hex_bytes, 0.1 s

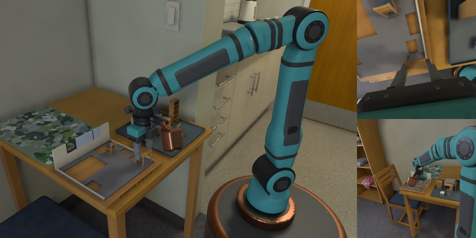R -91 583 819, 0 100 0, 56 0 83, 47. Camera 1395, 2 48 88, 100 -5 0

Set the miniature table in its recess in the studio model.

800800800800800800714
